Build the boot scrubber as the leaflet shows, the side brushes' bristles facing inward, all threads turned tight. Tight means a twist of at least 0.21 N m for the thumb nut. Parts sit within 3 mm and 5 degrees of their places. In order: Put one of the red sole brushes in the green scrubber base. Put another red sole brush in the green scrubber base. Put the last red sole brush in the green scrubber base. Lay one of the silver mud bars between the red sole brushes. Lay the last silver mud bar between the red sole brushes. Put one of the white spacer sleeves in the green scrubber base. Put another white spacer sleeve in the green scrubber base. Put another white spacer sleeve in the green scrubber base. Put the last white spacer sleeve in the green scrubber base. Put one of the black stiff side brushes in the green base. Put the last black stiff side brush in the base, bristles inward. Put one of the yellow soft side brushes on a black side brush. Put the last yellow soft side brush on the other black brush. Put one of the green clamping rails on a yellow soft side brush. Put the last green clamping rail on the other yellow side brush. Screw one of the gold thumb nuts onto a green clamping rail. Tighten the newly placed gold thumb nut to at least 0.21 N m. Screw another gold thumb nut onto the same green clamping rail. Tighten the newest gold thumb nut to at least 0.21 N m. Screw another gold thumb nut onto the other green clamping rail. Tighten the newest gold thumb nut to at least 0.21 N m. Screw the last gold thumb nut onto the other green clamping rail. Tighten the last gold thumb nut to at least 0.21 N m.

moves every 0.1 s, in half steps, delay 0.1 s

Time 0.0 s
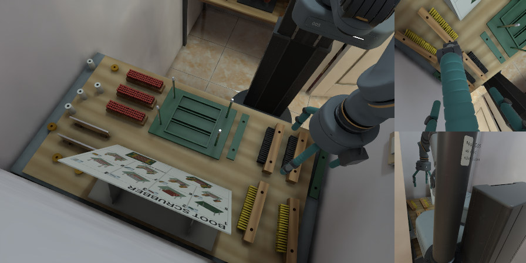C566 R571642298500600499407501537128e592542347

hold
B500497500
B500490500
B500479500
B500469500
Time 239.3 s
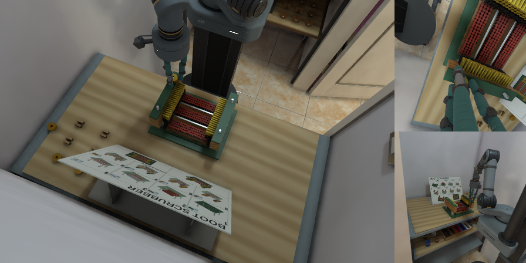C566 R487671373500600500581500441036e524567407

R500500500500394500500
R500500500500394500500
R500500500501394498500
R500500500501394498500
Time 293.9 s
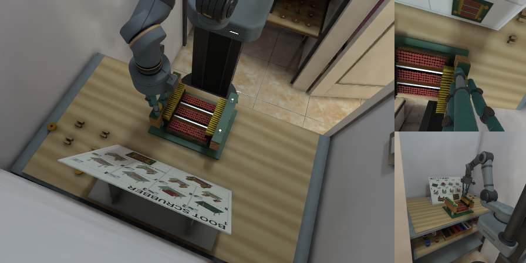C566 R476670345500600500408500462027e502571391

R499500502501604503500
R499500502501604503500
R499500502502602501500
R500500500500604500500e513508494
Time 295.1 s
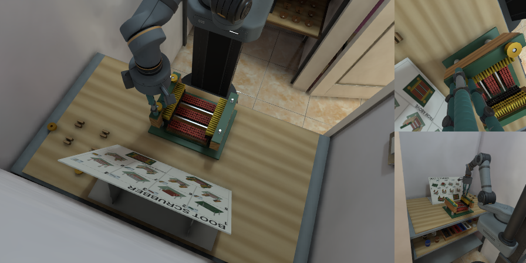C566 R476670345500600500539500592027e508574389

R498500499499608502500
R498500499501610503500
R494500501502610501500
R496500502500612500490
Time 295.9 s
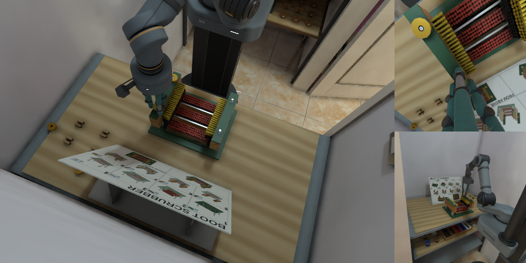C566 R476670345499600500593501464028e510577388

R498500503498528499500
hold
R500500500
R500500500500502500510
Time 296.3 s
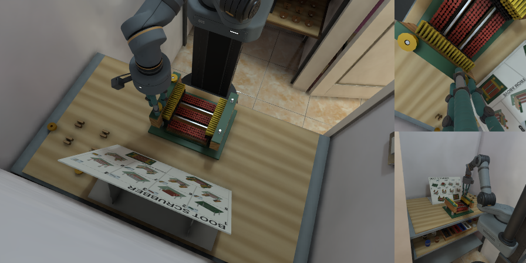C566 R476670345500600499588500453027e510577389

hold
hold
hold
hold
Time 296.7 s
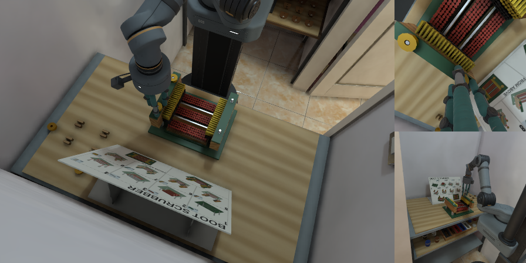C566 R475670345500600499588500452037e510577389

hold
hold
R500488500
R500470500
R497446501500498500500
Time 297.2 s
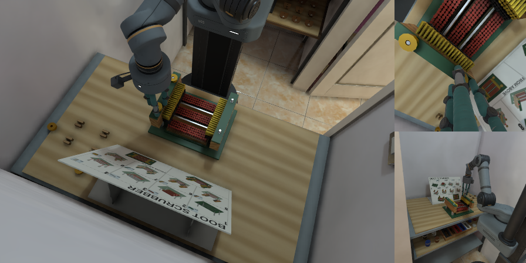C566 R476667345500600499588500452037e511576389

R494428498500494500521
R487432499496484500500
R478448498493474500500
R473478497491466499500
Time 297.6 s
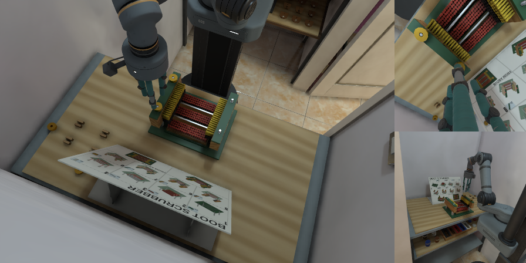C566 R472652345499600495594499466055e510572393

R473506497491464499500
R473518497490464501500
R472518499491466504500
R472518499491466504500
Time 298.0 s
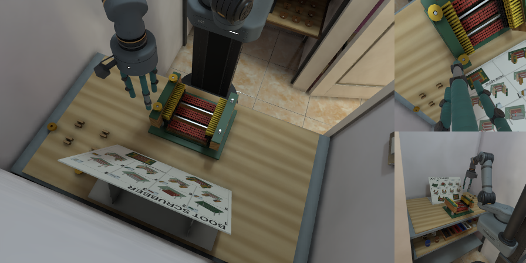C566 R466656344500599489600499493058e506572394

R473518497489464502500
R473520497490464505500
R472518499490466505500
R475518498490466505500e483508504
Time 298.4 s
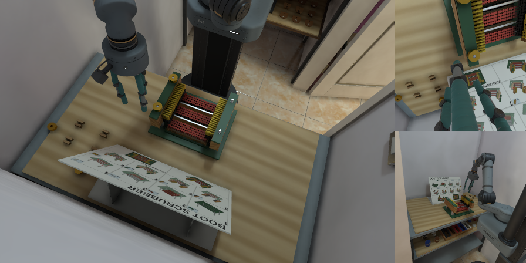C566 R461660344501598482598502517058e502572395

R473518497488466507500e485510502
R473518494490466508500
R471518493490466508500
R469518490490466508500
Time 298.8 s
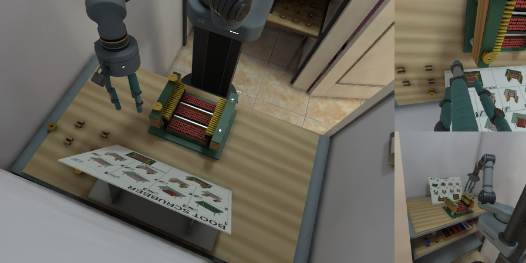C566 R455664343502597475590510542058e497574396

R466518486489466510500
R467518481489466510500
R466518478489466510500
R464518475488466511500
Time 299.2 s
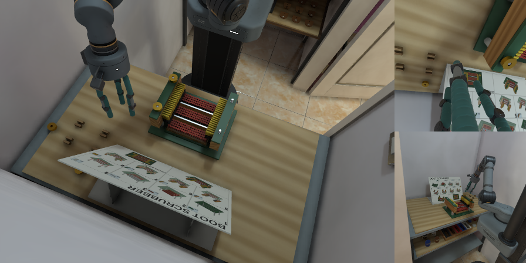C566 R447668339502595468575519563058e490578394

R463518472488466511500
R461518468489468514500
R460518465489468514500
R459518464489468514500
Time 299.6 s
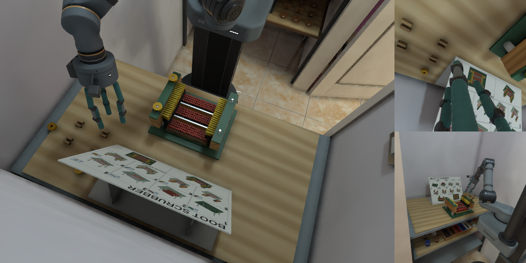C566 R438672331503592460552533579058e482583392

R460518462487468513500
R460518462489468514500
R457518463488468516500
R458518461488470516500
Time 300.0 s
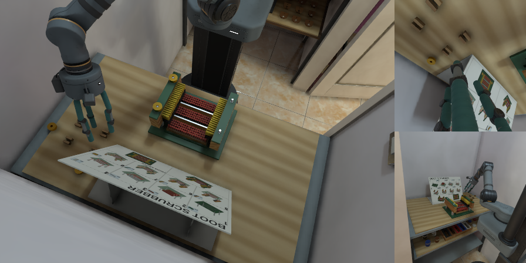C566 R430676324503589454530543585058e472590388

R458518461488470516500
R458518461488470519500
R458518461488470519500
R459520460488470519500
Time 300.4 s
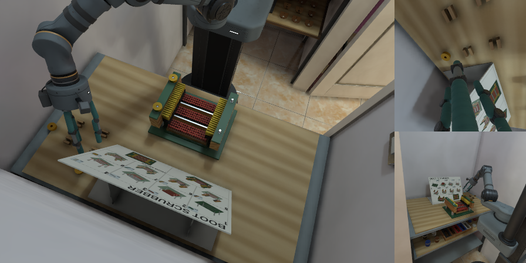C566 R419681314504585447500553585058e463599385

R460528455488472519500
R469544449490478515500
R480556447491486511500
R491548459494494506500
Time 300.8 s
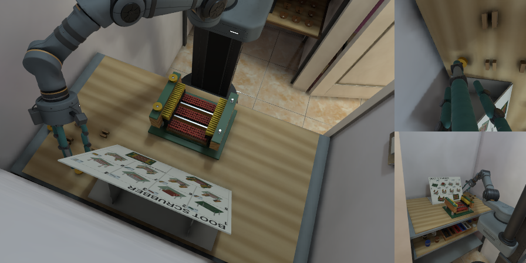C566 R414689304504582443483557581058e455612381

R497530475498498503500
R500512488
R499504497
hold
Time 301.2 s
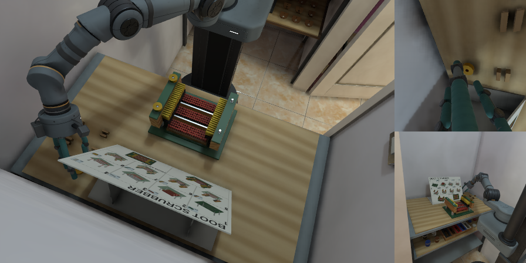C566 R413693301504582443481557580058e454617379

hold
R498508496504500498500
R496516495506500494500
R497520493505498496500
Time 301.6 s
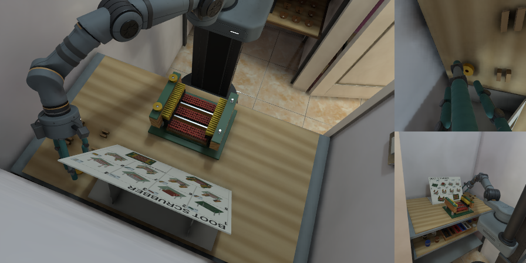C566 R413695300505583445482555581058e452620379

R500520493
R502514497
R498508503
hold
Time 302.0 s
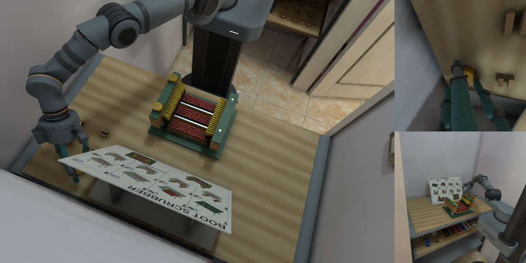C566 R413698300506583445481555582058e451623378

hold
R502500501
hold
hold
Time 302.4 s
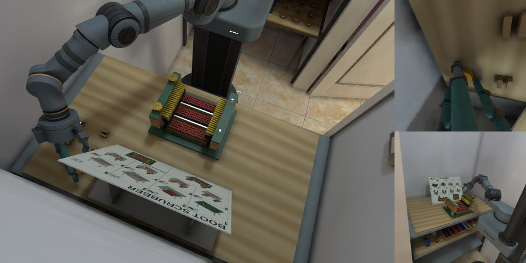C566 R413698300506583445481555582058e451623378

R500498500500500500471
hold
hold
hold
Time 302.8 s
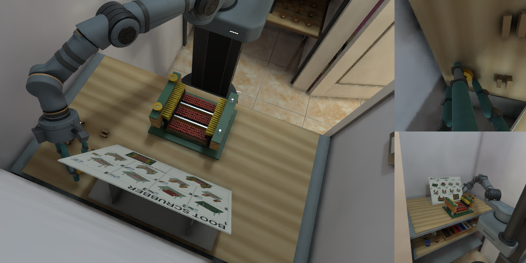C566 R413698300506583445481555582039e451623378

R498500499
hold
R500500500
hold
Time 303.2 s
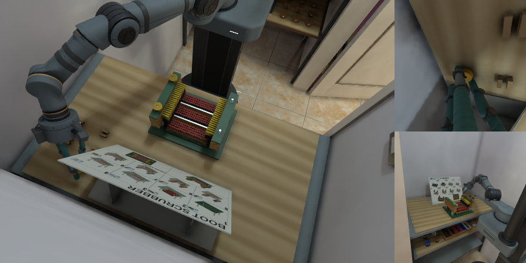C566 R413698300506583445481555582035e451623378

R500488500500500500504
R500470500
R500440500
R500414500
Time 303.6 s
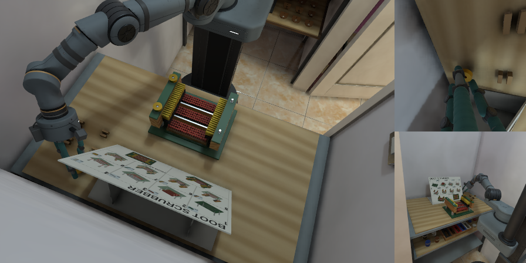C566 R413689300506583445482555581035e452619379

R502398501
R505394503
R512392508503496499500
R519394515505492503500
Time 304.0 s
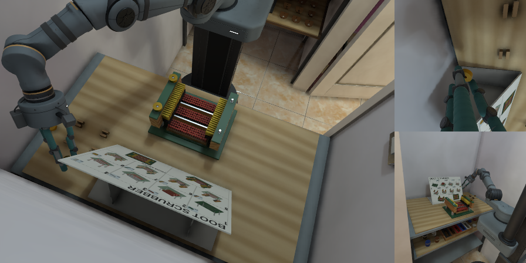C566 R414668301506584446480554582035e452609381

R531400522505486503500
R547408530507482504500
R564424541508476505500
R579442548510470506500
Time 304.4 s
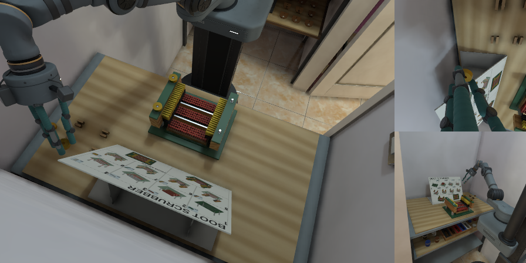C566 R423648307509587451468549581035e458596385

R585462552513466506500
R586482555513464506500
R585498557511464505500
R587506558512466503500
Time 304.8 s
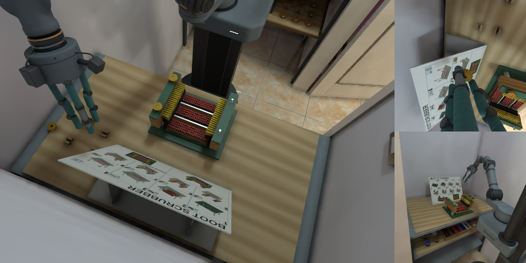C566 R441643319515590460445541573035e470580391

R588510556512464503500
R584512554511464502500
R584514551509464501500
R583512548510462499500
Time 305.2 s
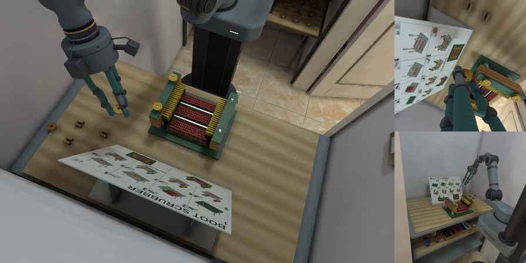C566 R460645331521593471427535559035e481572398

R578512541510462499500
R575514531508464498500
R573514523507464497500
R570512516507464497500
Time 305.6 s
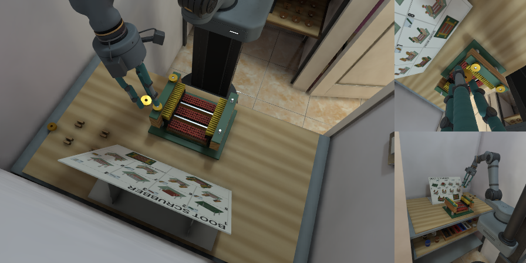C566 R476647338528594483414533539035e488569399

R565512506505464496500
R562510497504464493500
R557510489504466493500
R553512484503466495500
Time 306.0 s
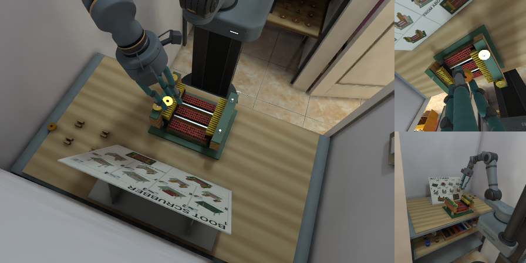C566 R492650338535594496407535513035e490571394

R553510480503466492500
R552510474501466491500
R551510473499466490500
R551510473500468488500
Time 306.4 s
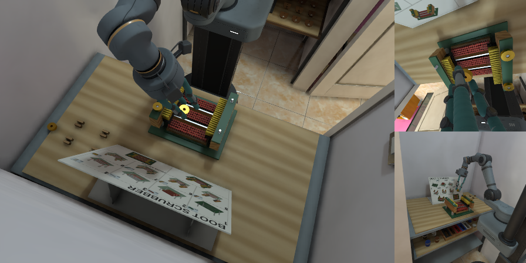C566 R502652333540592506409540491035e492576383

R551510473500468488500
R551510473499468487500
R551510473497468486500
R548512474497468486500
